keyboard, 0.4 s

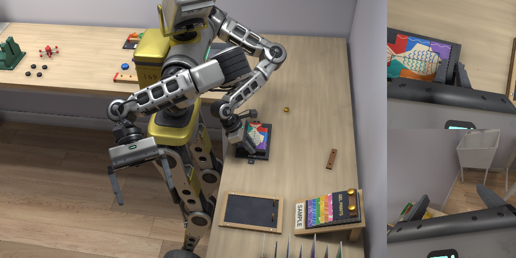R -167 815 640, 28 46 -84, -95 2 -30, 110. L 135 1205 1131, 52 85 -10, -20 1 -98, 21. Base. Camera 1250, -5 69 72, 100 7 0

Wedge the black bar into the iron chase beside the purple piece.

L> a1 r22
